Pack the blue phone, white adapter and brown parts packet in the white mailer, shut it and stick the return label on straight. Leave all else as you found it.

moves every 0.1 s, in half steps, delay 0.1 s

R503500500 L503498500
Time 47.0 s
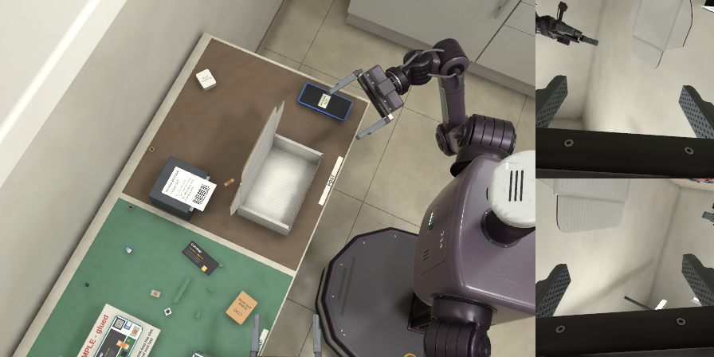C570 R558775387418507444556526421110e648831402 L526785277503507600402517502110e603788189

R503496500 L503494500
R503486500e500488500 L503486500e497486500
R503474500e502474499 L503474500e499472498
R503464500e502464499 L503464500e499462498
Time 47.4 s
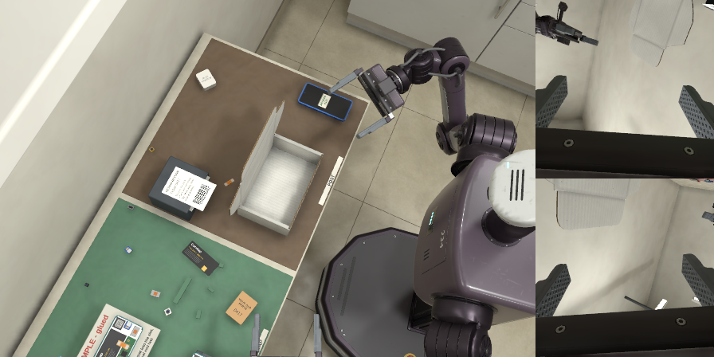C570 R558773387418507444556526421110e648830402 L526783277503507600402517502110e603787189

R503456500e498458504 L503454500e497460500
R503446500e493454510 L501446502e496458501
R501452502e496456505 L501452502e497458500
R501456502e500458503 L503456500e499458498
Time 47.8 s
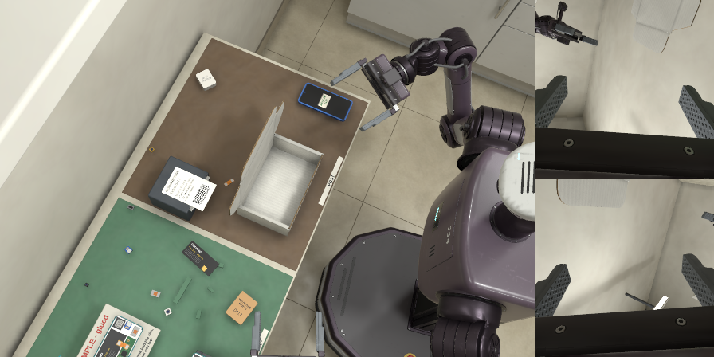C570 R559763387418507444556526421110e647821403 L526773277503507600402517502110e603778189

R503460500e502460499 L503460500e500458500
R503460500e500460497 L503460500e500458500
R503460500e500460497 L503460500e500458500
R503458500e500460500 L502458499e499458498
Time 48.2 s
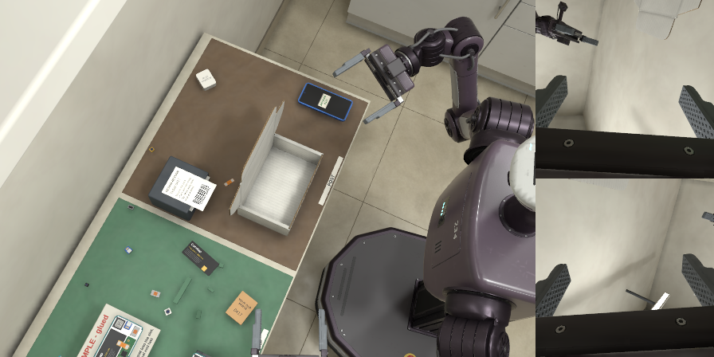C570 R558754387418507444556526421110e647812403 L526764277503507600402517502110e603769189

R503458500e500460500 L503458500e497460500
R503456500e498458501 L503456500e497458500
R503458500e500458500 L503458500e500456500
R503458500e500458500 L503456500e499458498
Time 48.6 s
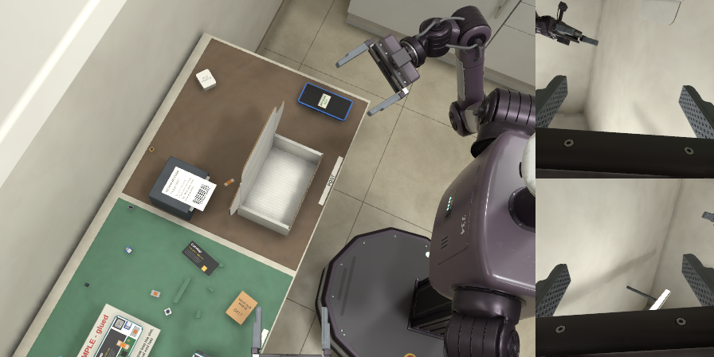C570 R558745387418507444556526421110e647803403 L526754276503507600402517502110e603760189

R503458500e500458500 L503456500e497458500
R503460500e502460499 L503460500e499458498
R503464500e502462496 L503464500e500458500
R503470500e505464489 L503470500e500458500
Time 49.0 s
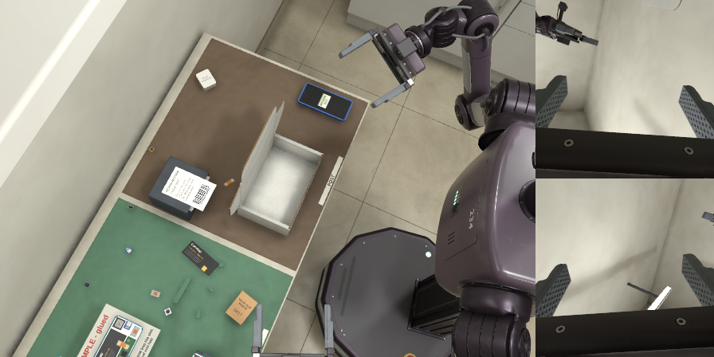C570 R558736387418507444556526421110e647793403 L526746276503507600402517502110e603751189

R503482500e503476490 L503482500e500470500
hold
hold
hold
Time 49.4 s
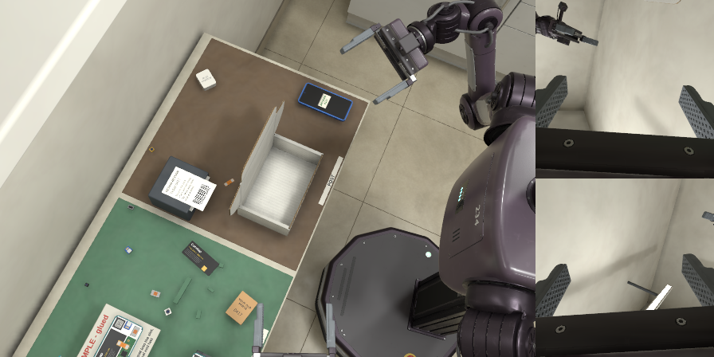C570 R558733387418507444556526421110e648788401 L526743276503507600402518502110e603745189

hold
hold
B502499498
B512497489
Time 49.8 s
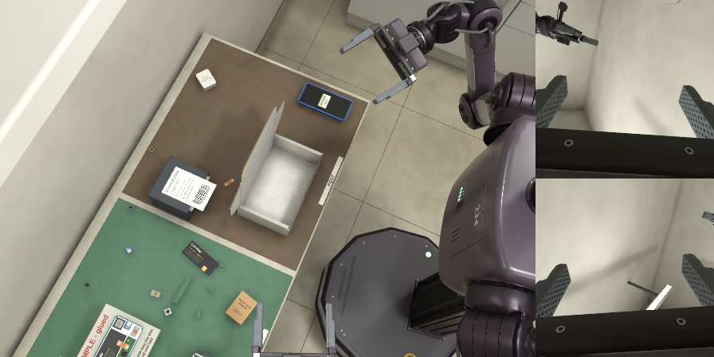C570 R558733387418507444556526421110e648789402 L526743277503507600402517502110e603745189

B525493477
B536490466
B541488461
B540489463
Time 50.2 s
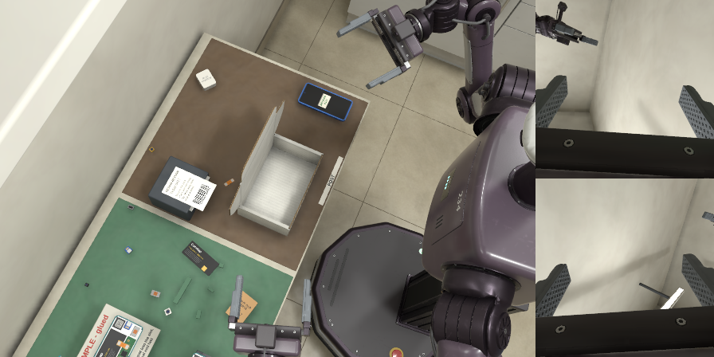C570 R555732399413507450550526417110e645788406 L514742291511507599402517510110e587745196

B531491472
B517495484
hold
hold
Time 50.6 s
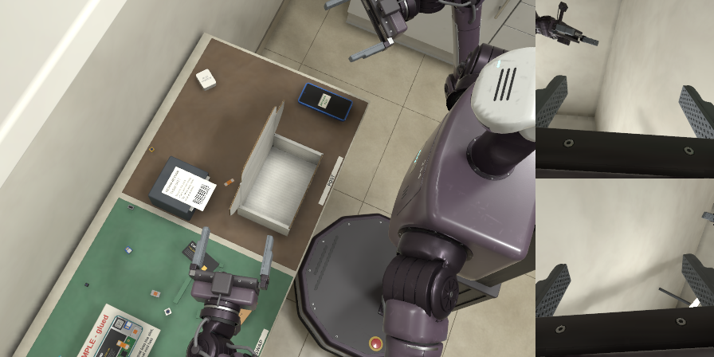C570 R550733413410507457544526414110e641789412 L501743309518507598403518517110e566745209

R505496494
hold
hold
hold
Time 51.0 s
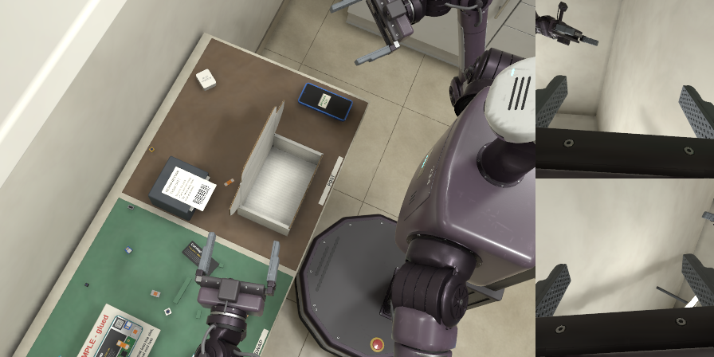C570 R552733411410507457544526414110e642788412 L503743306518507598403517517110e566745208

hold
hold
hold
hold
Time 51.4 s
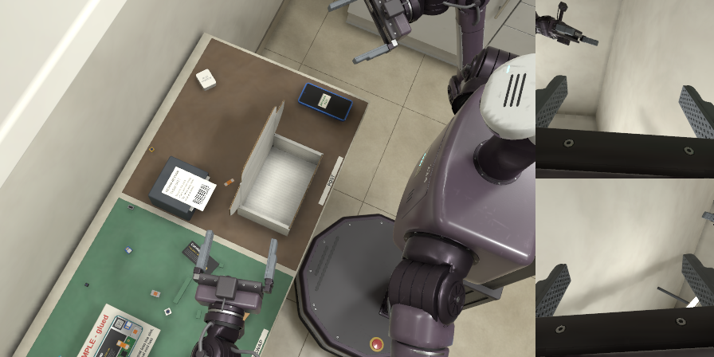C570 R551733411410507457544526414110e642789412 L502743307518507598403517517110e566745209

R505534507500500500486e539500472 L504526495489494478482
R511572512e581496445 L506552488477488457500
R518596514e609478436 L508558484473484448500
R519608516499500498500e615458447 L510552486473482445500
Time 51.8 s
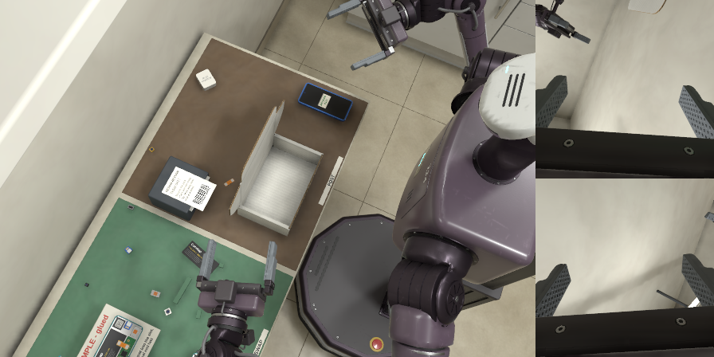C570 R552743413410507456544526414103e650788406 L503750305514514598408539508110e568745208

R517614520498506487500e588456464 L508548487473480445500
R515614521496512473500e569456483 L505546489473478445500
R514602520493518459500e551462496 L502544489475474444500
R513590518490526448500e530472503 L503542488476472446500
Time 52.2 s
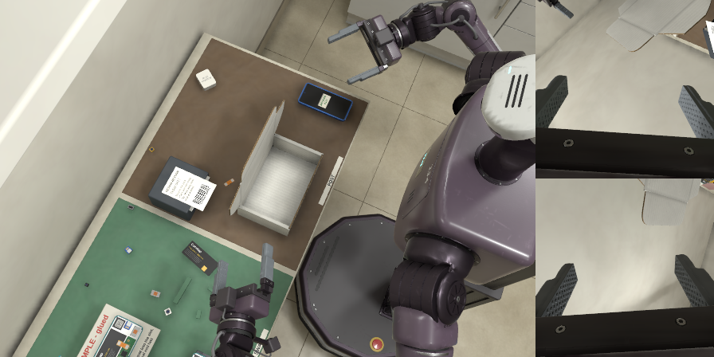C570 R555768417410519461542518411096e671779398 L504761302508529595434573483102e571747208

R514580517490530445500 L506538488477470447500
R516574516492532447500 L505538489478468449500
R514570517491536450500 L503536488481466450500
R514566517492540451500 L503536488481464450500
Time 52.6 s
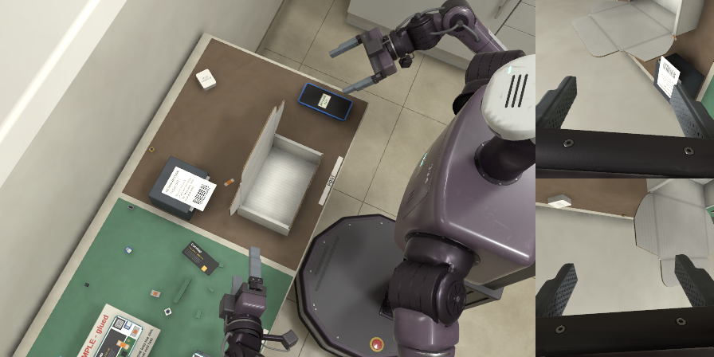C570 R558786420417552479523497403096e676774400 L504770300500543590474587458092e574749209

R517566517495542452500 L505534489482462451500
R517568517496544454500e489470574 L505534489483460453500
R518572519499546457500e483458593 L503534488485458454500
R521576519501548460500e464462594 L505534489485458454500e508500501
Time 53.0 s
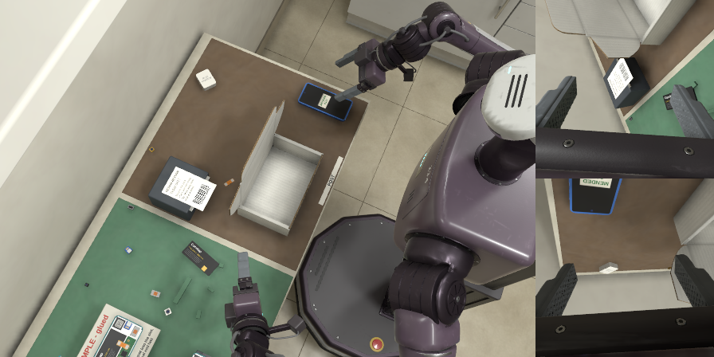C570 R561801424438578500488491401096e675769411 L505778297493556583521582447092e577751210

R521576519504544465500e453480578 L505534489487456455500e507498500
R519570516505536472500e451482565 L503534488489452457500e508500501
R514542510501522484500e469484542 L503532488488450459500
R508512504 L505532487489450461500
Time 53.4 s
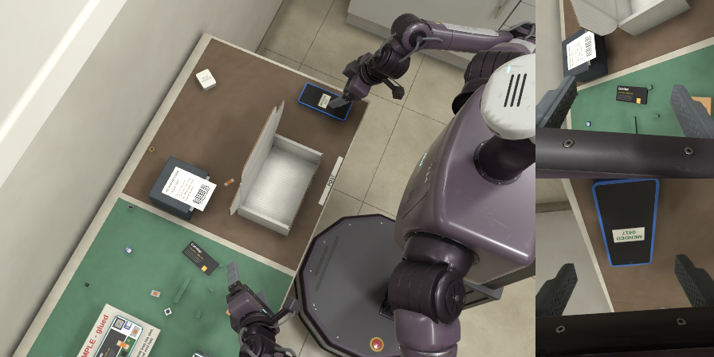C570 R565817428461590518458499409096e666764429 L505786294486567573564562455092e579751210

R504500499500500500500 L507534485492448464500
L505534487492446464500
L502534486493446466500
L502536486494444467500
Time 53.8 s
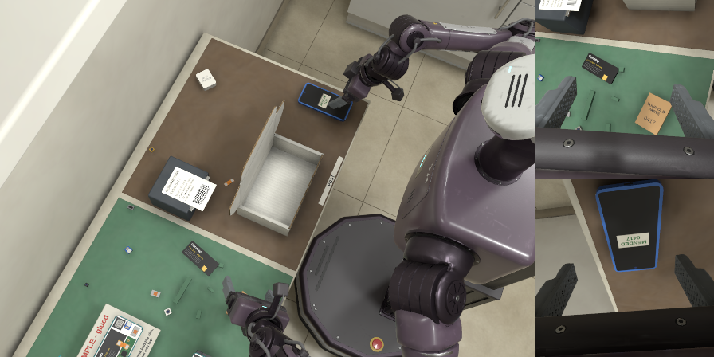C570 R565818428462591518457500410096e665762430 L506794292480577561591538483092e581752210

L505538487495442472500
L506538484496442473500e504498499
L506538484497440475500e502496499
L506540484498440477500
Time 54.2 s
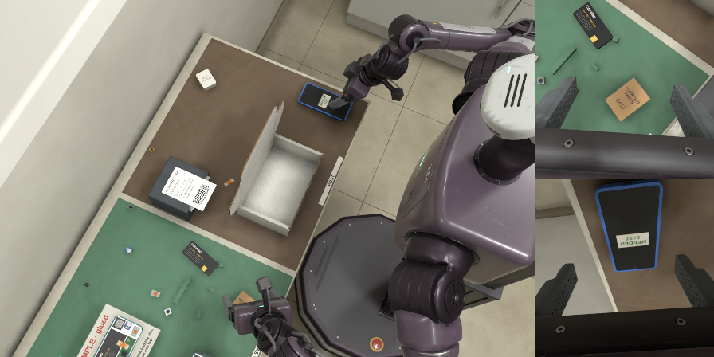C570 R565818428462591518457500410096e665763430 L506802288473584547596516524092e582753210

L504544482499438478500
L506548481499438481500
L508550480500440486500
L508550480501448487500
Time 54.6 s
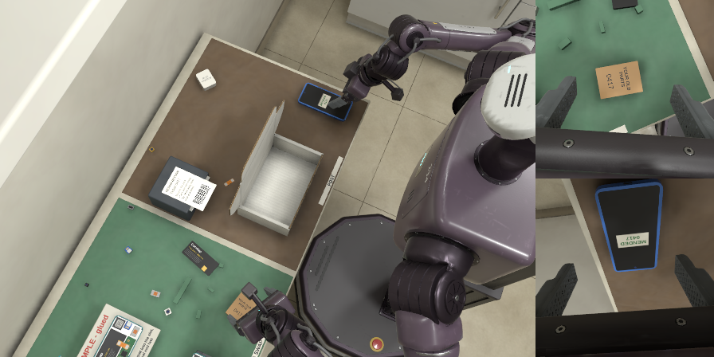C570 R565818428462591518457500410096e665763430 L507813284468589532575503566092e583754211

L506532488501468492500
hold
hold
hold
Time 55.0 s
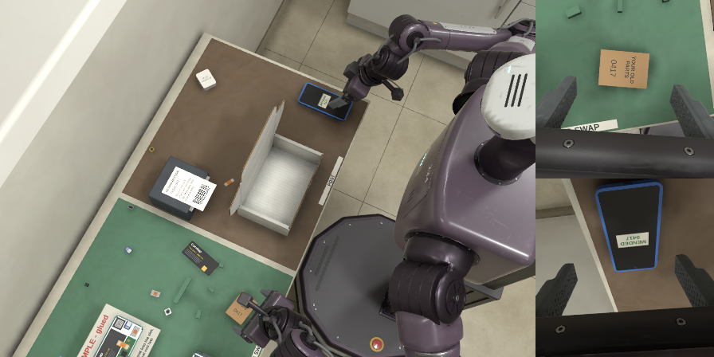C570 R565818428462591518457500410096e665763430 L508819282467591526561499579092e585756212

hold
hold
R503498498 L504498499
hold
R503498500 L502498499
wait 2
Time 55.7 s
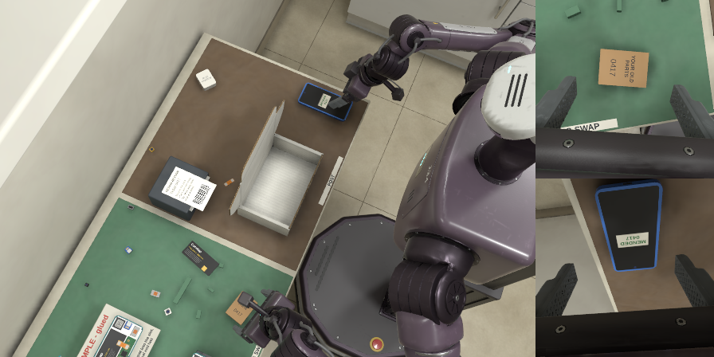C570 R565817428462591518457500410096e665762430 L508818282467591526561500579092e585756212

R492526496500498500500
R484552494
R477564499500498500500
R474564501
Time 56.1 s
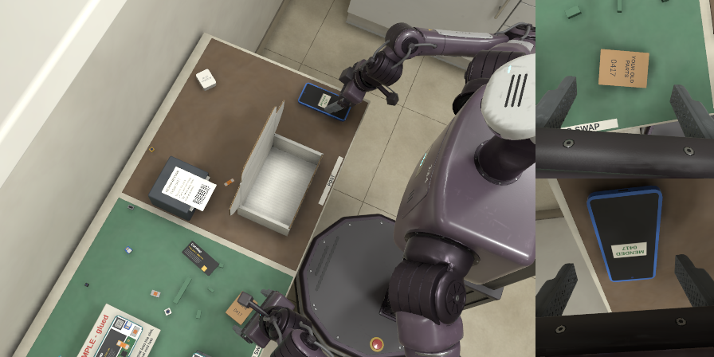C570 R563825427462591517458500409096e665765429 L508818282467591526561500579092e585756212

R481552504501498502500
R486536505
R495518503
R500504500500500500500
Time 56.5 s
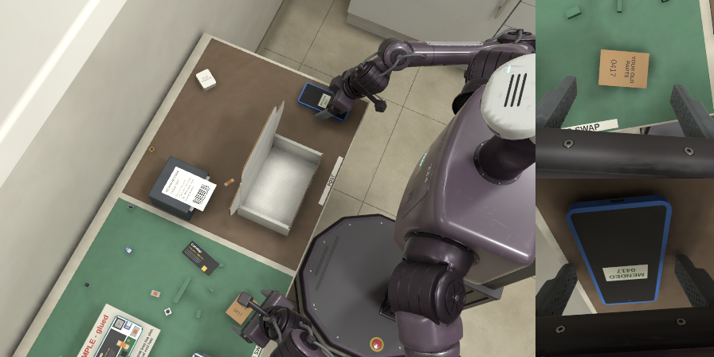C570 R558836428461591517459500409096e663768427 L508818282467591526561500579092e585756212

R502498499
hold
hold
R502498499500500500467
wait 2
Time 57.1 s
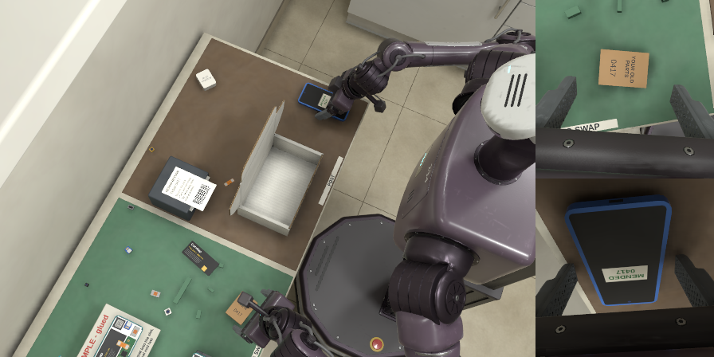C570 R558835428462591517459500409096e663768427 L508818282467591526561500579092e585756212

hold
hold
hold
hold
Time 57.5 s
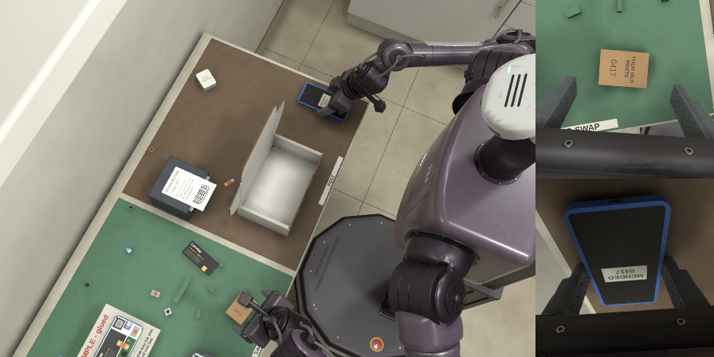C570 R558835428462591517459500409069e663768427 L508818282467591526561500579092e585756212

hold
R501494502
R500468500500498500500e497504502
R500438493501492502500e490500507
R496424466500474500500e478496521
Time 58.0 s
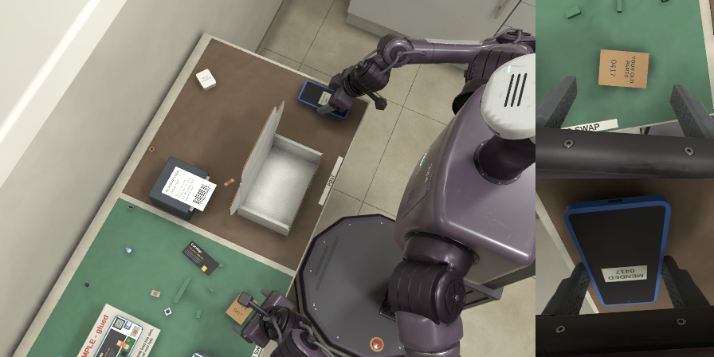C570 R558831428461591517460500408069e662768427 L508818282467591526561500579092e585756212

R490424441500456500500e464478546
R484440423500450500500e455468557
R482458412500446500500e445468557
R478466410500446500500e434472552
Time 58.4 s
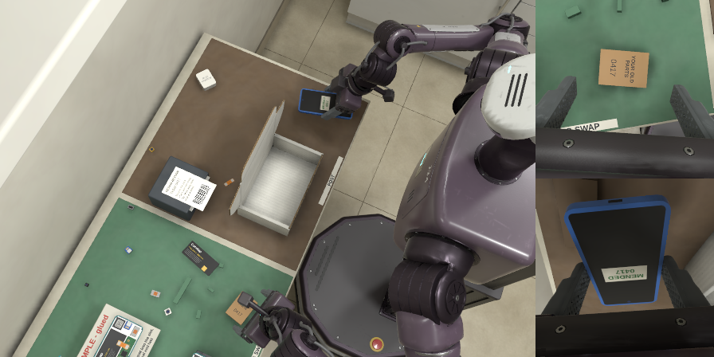C570 R555817414458591504491500400069e656764435 L508818282467591526561500579092e585756212

R477472413500446500500e427484540
R475474417500444500500e421500524
R473478421497444500500e419510514
R468482424497446500500e413510508
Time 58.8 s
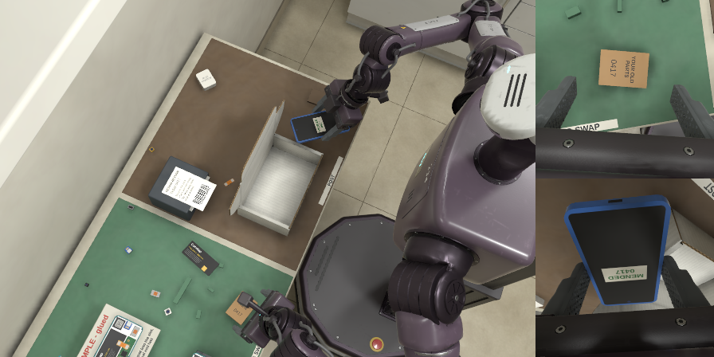C570 R550811396460591487532501405069e640761444 L508818282467591526561500579092e585756212

R466486426500446500500e409508504
R463494428500446500500e407504497
R462502429498448501500e409500494
R456512428498448501500e404492490
